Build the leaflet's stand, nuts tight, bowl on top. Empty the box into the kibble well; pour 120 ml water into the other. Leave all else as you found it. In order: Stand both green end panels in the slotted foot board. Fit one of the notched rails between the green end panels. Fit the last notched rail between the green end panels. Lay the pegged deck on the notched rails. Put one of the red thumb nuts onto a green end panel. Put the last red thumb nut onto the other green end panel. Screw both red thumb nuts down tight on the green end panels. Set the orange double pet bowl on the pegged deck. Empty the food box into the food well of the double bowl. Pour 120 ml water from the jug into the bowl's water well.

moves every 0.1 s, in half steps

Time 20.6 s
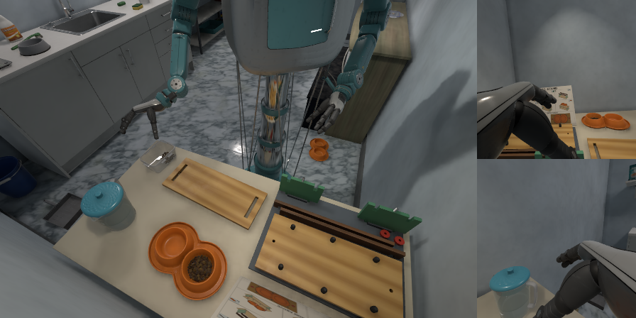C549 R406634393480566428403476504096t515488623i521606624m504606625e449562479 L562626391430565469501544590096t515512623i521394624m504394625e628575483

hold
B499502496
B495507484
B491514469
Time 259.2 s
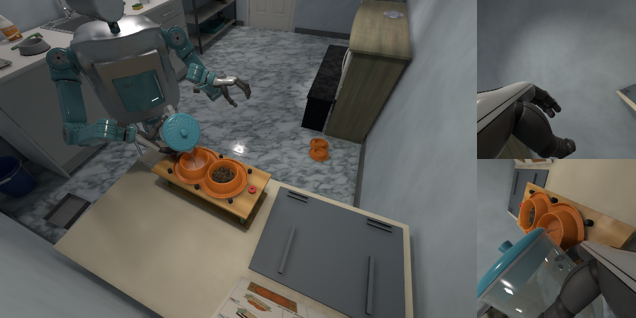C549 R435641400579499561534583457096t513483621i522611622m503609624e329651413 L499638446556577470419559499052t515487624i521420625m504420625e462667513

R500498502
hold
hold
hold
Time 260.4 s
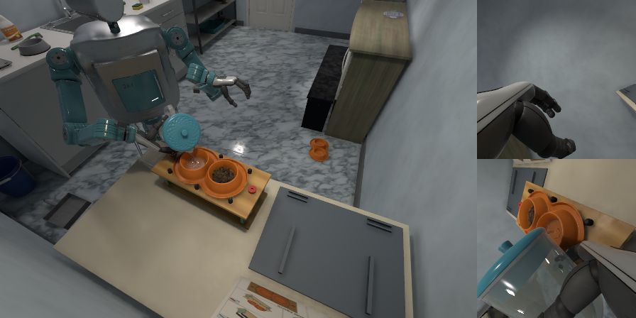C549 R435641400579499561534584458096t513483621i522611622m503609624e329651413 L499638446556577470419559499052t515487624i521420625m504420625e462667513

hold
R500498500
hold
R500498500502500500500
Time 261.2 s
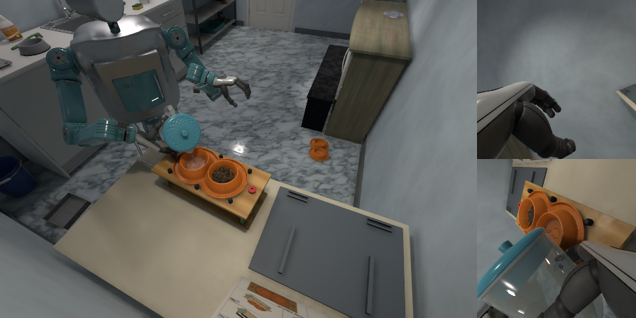C549 R435641400579498561534585459096t513483621i522611622m503609624e329651413 L499638446556577470419559499052t515487624i521420625m504420625e462667513

hold
R500498500500498502500
hold
hold
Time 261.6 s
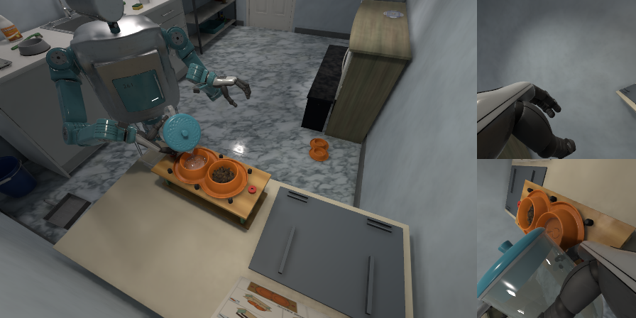C549 R435641400579499562533585459096t513483621i522611622m503609624e330650413 L499638446556577470419559499052t515487624i521420625m504420625e462667513

hold
hold
R498498500502502500500
R498498500504504500500
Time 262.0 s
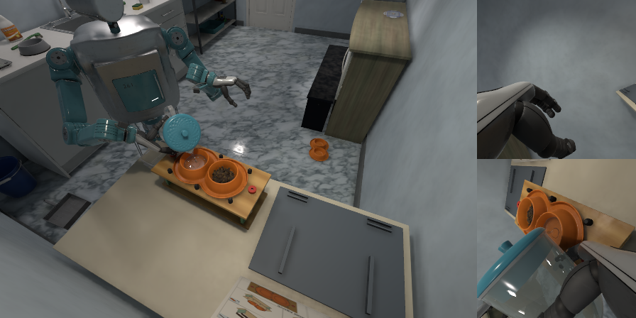C549 R435641400579499561533585459096t513483621i522611622m503609624e329651413 L499638446556577470419559499052t515487624i521420625m504420625e462667513

hold
hold
hold
hold
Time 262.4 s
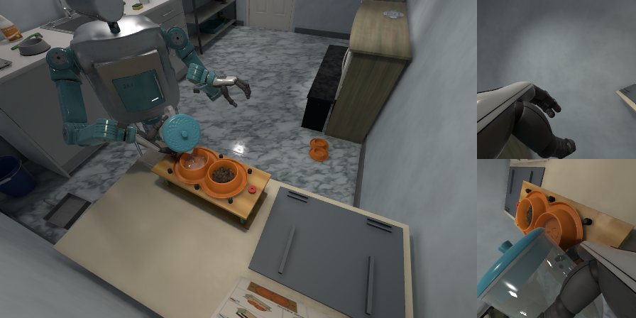C549 R435641399580498560532586460096t513483621i522611622m503609624e329651413 L499638446556577470419559499052t515487624i521420625m504420625e462667513

R502496502500498500500
hold
hold
R500498500502498502500
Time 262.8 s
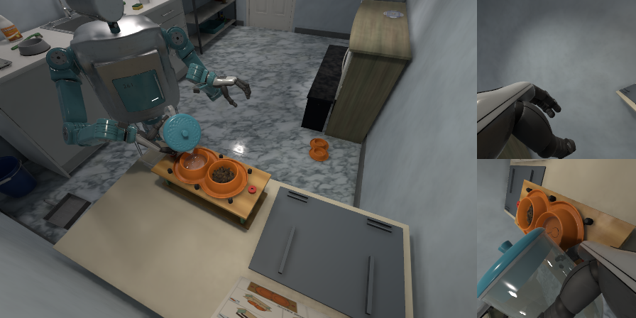C549 R435641400579498561532586460096t513483621i522611622m503609624e330651413 L499638446556577470419559499052t515487624i521420625m504420625e462667513

R500496500
R500496500500500500500
R498498502496500496500
R498500502491500493500
